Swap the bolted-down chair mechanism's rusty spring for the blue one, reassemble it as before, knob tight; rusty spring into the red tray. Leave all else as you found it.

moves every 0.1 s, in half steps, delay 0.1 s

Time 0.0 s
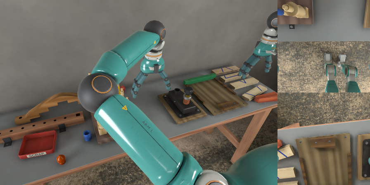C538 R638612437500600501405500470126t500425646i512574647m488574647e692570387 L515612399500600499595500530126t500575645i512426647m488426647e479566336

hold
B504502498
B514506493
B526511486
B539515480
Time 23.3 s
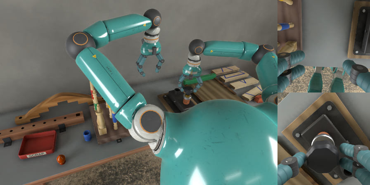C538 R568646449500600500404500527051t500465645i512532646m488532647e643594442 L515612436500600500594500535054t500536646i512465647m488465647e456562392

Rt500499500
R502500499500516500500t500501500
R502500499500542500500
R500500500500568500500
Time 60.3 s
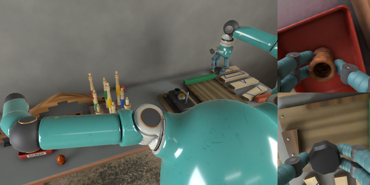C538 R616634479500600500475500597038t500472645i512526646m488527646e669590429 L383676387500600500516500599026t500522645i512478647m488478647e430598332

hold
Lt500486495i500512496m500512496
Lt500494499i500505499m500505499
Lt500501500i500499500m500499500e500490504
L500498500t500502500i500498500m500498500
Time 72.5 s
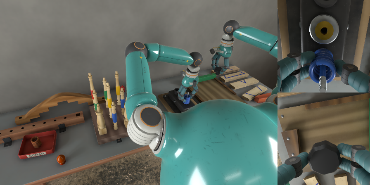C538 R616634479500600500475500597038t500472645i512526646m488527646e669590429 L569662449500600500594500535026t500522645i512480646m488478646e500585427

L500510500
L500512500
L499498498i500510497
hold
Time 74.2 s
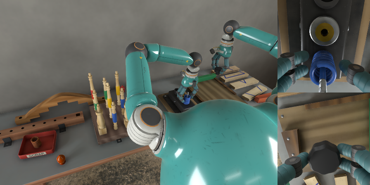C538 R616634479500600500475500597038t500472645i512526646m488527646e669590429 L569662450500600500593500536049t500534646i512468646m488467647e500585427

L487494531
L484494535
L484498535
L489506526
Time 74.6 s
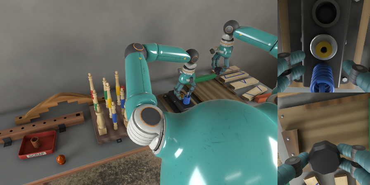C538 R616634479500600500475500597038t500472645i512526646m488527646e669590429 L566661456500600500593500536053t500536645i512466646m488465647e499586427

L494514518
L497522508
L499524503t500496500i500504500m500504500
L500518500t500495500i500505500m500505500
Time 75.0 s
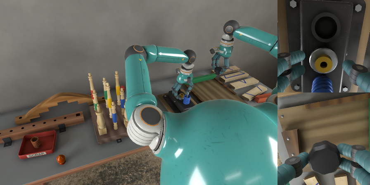C538 R616634479500600500475500597038t500472645i512526646m488527646e669590429 L565665460500600500593500536053t500536645i512466646m488465647e499589427

L500510500t500495500m500505500
Lt500495500i500505500m500505500
L500502500t500495500i500505500m500505500
Lt500495500m500505500
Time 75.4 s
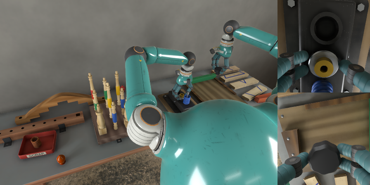C538 R616634479500600500475500597038t500472645i512526646m488527646e669590429 L565667460500600500593500536040t500529646i512472646m488472647e499590428

Lt500495500i500505500m500505500
Lt500499500i500501500m500501500
Lt500492498i500505499m500506499
L500500500t500486495i500509497m500510497
L500492500t500481494i500513497m500514496
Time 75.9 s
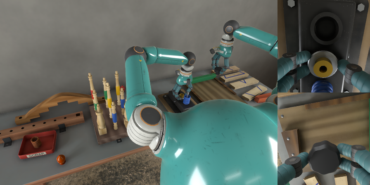C538 R616634479500600500475500597038t500472645i512526646m488527646e669590429 L564667460500600500593500536036t500527645i512474646m488473647e499590428

L500478500t500483494i500513497
L502458499t500483495m500515496
L502442499i500513496
L500434500
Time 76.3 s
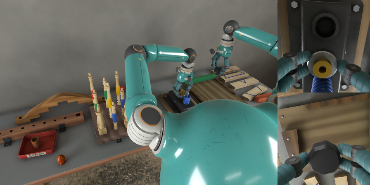C538 R616634479500600500475500597038t500472645i512526646m488527646e669590429 L565658460500600500593500536035t500526645i512475646m488473647e499586427

L499432498
L503436492e502464488
L507448482e504464488
L512464467
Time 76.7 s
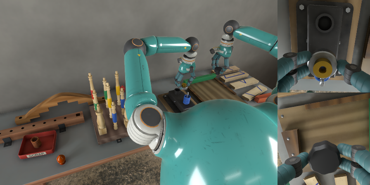C538 R616633479500600500475500597038t500472645i512526646m488527646e669590429 L565646458500600500593499536035t500526645i512475646m488473647e498580425

L514482457
L516496461
L513510469
L509520481
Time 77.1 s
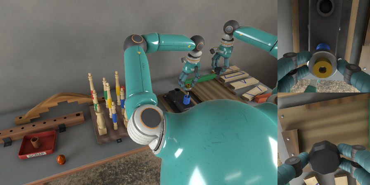C538 R616634479500600500475500597038t500472645i512526646m488527646e669590429 L569644449500600501593500536035t500526645i512475646m488473647e499576423

L503524492
L499522498
L500514500
L500506500
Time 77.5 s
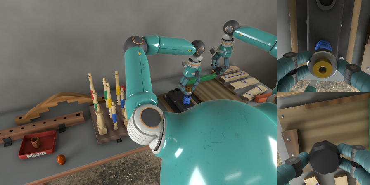C538 R616634479500600500475500597038t500472645i512526646m488527646e669590429 L569648448500600500593500536035t500526645i512475646m488473647e499578424

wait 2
L501502502
L501506502
L501508502
L500510500
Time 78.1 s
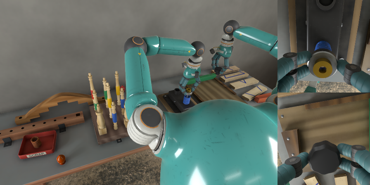C538 R616634479500600500475500597038t500472645i512526646m488527646e669590429 L569649449500600500593500536035t500526645i512475646m488473647e499579424

L500510500
L500510500
L500510500
L500510500
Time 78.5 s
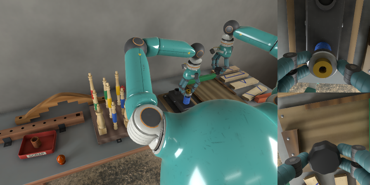C538 R616634479500600500475500597038t500472645i512526646m488527646e669590429 L569651449500600500593500536035t500526645i512475646m488473647e499580425

L500510500
L500510500
L500510500
L500510500
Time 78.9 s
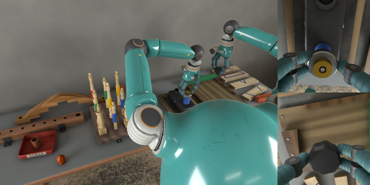C538 R616634479500600500475500597038t500472645i512526646m488527646e669590429 L569653449500600500593500536035t500526645i512475646m488473647e499581425

L500510500
L500510500
L500510500
L500510500
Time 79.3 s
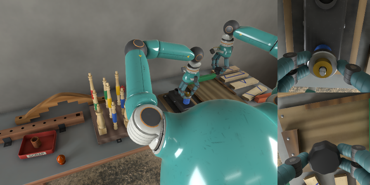C538 R616634479500600500475500597038t500472645i512526646m488527646e669590429 L569656449500600500593500536035t500526645i512475646m488473647e499582426

L500510500
L500510500
L500500500
hold
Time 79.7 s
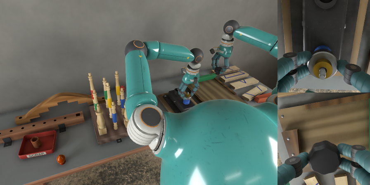C538 R616633479500600500475500597038t500472645i512526646m488527646e669590429 L569657449500600500593500536035t500526645i512475646m488474646e500583426

hold
hold
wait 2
L500500500500498500500t500484495i500511497m500513496
Lt500493498i500505499m500506499
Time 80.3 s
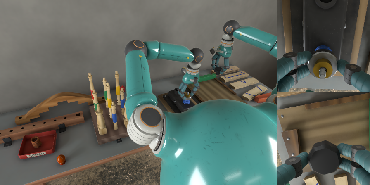C538 R616634479500600500475500597038t500472645i512526646m488527646e669590429 L569657449500600500593500536035t500526645i512475646m488474646e500583426

Lt500501500i500499500m500499500
Lt500502500i500498500m500498500
Lt500503500i500497500m500497500
L500500500t500503500i500496500m500496500
L500490500t500508500i500492500m500493500
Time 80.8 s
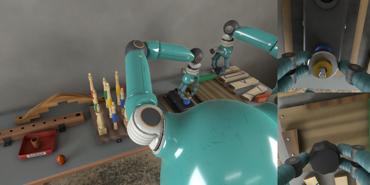C538 R616634479500600500475500597038t500472645i512526646m488527646e669590429 L569657449500600500593500537042t500530645i512472646m488471647e500583426

L500476500
L497454499t500505500
R497500499500498500500 L493438499
R485500489500492500500 L481434495
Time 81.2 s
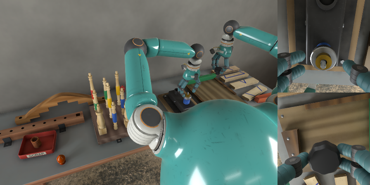C538 R616634479500600500475500597038t500472645i512526646m488527646e669590429 L569650449500600500593500537054t500536645i512466646m488465647e499580425

R469500478500482500500 L462438492
R447500466500468500500 L442444485
R429502454500458500500 L425450482
R420502449500454500500 L416454481e426474464
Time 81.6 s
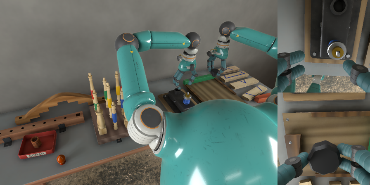C538 R605634472500600500454500589038t500472645i512526646m488527646e666591431 L557635446500600501593499537054t500536645i512465646m488465647e486572419

R417502446500450500500 L416454481
R416502444498450501500 L415454479
R418502445498452501500 L415454479
R418502445498452501500e447496522 L416454481
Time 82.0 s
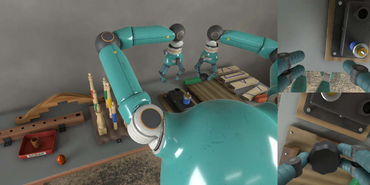C538 R587634460500600500424500565038t500472645i512526646m488527646e656591436 L538625441501600501593499537054t500536645i512465646m488465647e470569409

R418502445500450500500e442496522 L416454481
R428508452500454500500e443500520 L421458481
R441514464498462501500 L428460483
R467522477498474501500 L447472488
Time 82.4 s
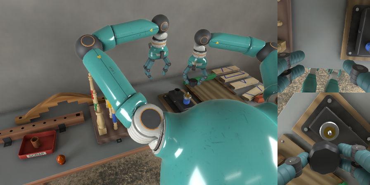C538 R571636449501600500407501536038t500472645i512526646m488527646e644591441 L520615437501600501593499537054t500536645i512465646m488465647e457568398

R485526489501482502500 L466480492
R497524497501490502500 L486492497
R500516500498494501500
R500508500
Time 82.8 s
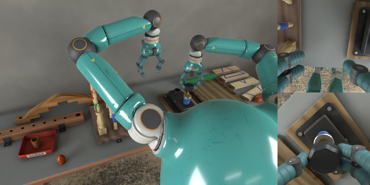C538 R569641448500600500404500527038t500472645i512526646m488527646e643593441 L516613436500600500593499537054t500536645i512465646m488465647e454568395

R500502500500500500500
L500500500
hold
R501500502
R501504502
R501508502
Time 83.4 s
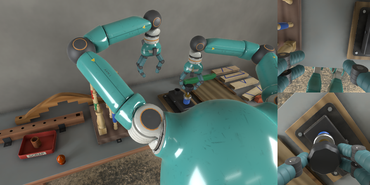C538 R569641448500600500404500526038t500472645i512526646m488527646e643594442 L516613436500600500593500537054t500536645i512465646m488465647e454568396

R501510502
R501510502
R500510500
R500510500
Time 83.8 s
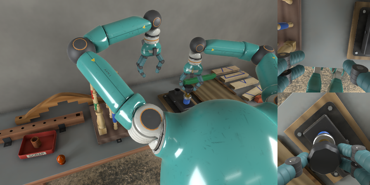C538 R569644448500600500404500526038t500472645i512526646m488527646e643595442 L516613436500600500593500537054t500536645i512465646m488465647e454568396

R500510500
R500510500
hold
R500500500
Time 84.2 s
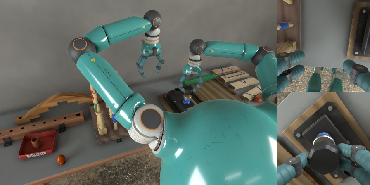C538 R569645448500600500404500526038t500472645i512526646m488527646e643596442 L516613436500600500593500537054t500536645i512465646m488465647e454568396

hold
hold
hold
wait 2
R500500500500528500500
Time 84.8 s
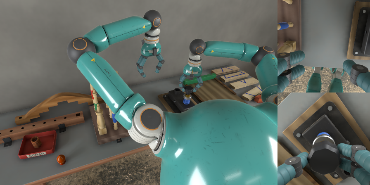C538 R569645448500600500404500526038t500472645i512526646m488527646e643596442 L516613436500600500593500537054t500536645i512465646m488465647e454568396

R500500500500558500500
R500500500499582498500
R500500500499598498500
R501500502502606499500e501486497
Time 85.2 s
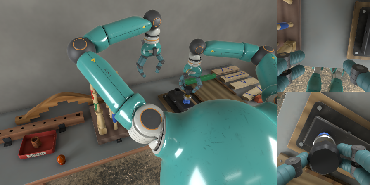C538 R569645448500600500434500575038t500472645i512526646m488527646e643595442 L516613436500600500593500537054t500536645i512465646m488465647e454568396

R501502502502608499500
R499502503500608500500
R499502503500608500500e499484498
R501502502500610500500
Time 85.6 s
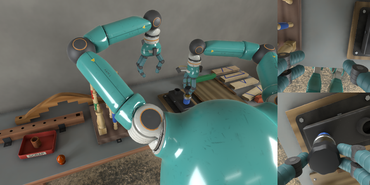C538 R568645448500600500511500599038t500472645i512526646m488527646e643592441 L516613436500600500593500537054t500536645i512465646m488465647e454568396

R501502502500608500500
R502502504499608498500e498484496
R502502504499608498500
R502502504500608500500
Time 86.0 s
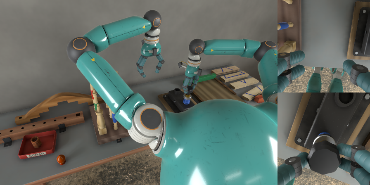C538 R568645448500600500574500568038t500472645i512526646m488527646e643590441 L516613436500600500593500537054t500536645i512465646m488465647e454568396

R502502504502608499500
R502502504502610499500
R503502503500608500500e502484495
R503502503500610500500
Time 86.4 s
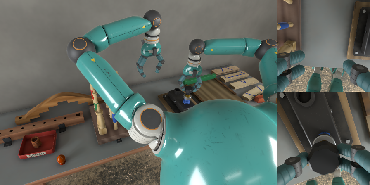C538 R569645449500600500598500482038t500472645i512526646m488527646e643586440 L516613436500600500593500537054t500536645i512465646m488465647e454568396

R503502501502610499500
R503502501502606499500e498482494
R503502501499606498500
R503502501499608498500
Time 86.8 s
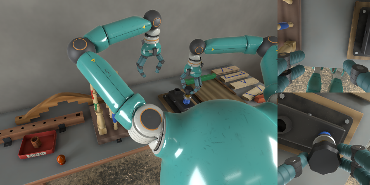C538 R569645449500600500562500422038t500472645i512526646m488527646e643583439 L516613436500600500593500537054t500536645i512465646m488465647e454568396

R503502501500608500500
R503502501500608500500e500482494
R503502501500610500500
R503502501501610497500
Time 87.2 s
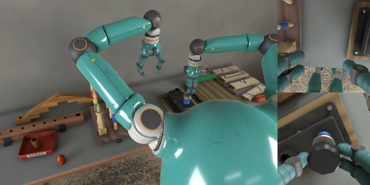C538 R569645449500600500485500401038t500472645i512526646m488527646e643580438 L516613436500600500593500537054t500536645i512465646m488465647e454568396

R502504499499608498500e495480493
R502504499500608500500
R502504499500604500500t500519494i500484495m500483495
R502504499500590500500t500507499i500494499m500494499
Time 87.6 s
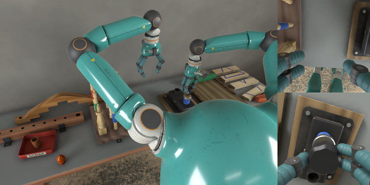C538 R569645448500600500412500452038t500472645i512526646m488527646e642575436 L516613436500600500593500537054t500536645i512465646m488465647e454568396

R502504499499568498500t500499500i500501500m500501500
R500504500499538498500t500498500i500502500m500502500
R501504502500514500500t500497500i500503500m500503500
Rt500496500i500503500m500503500
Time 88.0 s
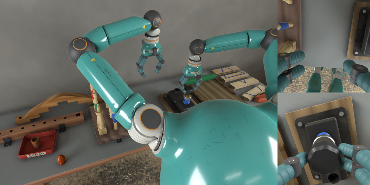C538 R569646448500600500401500484043t500469645i512529646m488530646e642574435 L516613436500600500593500537054t500536645i512465646m488465647e454568396

Rt500495500i500505500m500505500
Ri500505500
R499500498500494500500
R499500498500472500500
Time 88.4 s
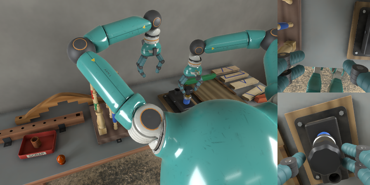C538 R569646448500600500401500483052t500465645i512534646m488534646e642574435 L516613436500600500593500537054t500536645i512465646m488465647e454568396

R500500500500444500500e501504502
R500500500500418500500
R500498500500402500500
R500500500500394500500
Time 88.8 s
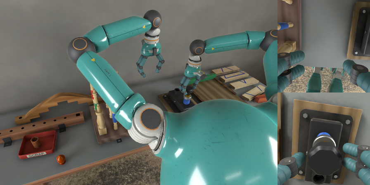C538 R569646448500600500427500431053t500465645i512535646m488534646e642576436 L516613436500600500593500537054t500536645i512465646m488465647e454568396

R500500500500390500500
R500500500500390500500e500512504
R498500501500392500500
R498500501500392500500
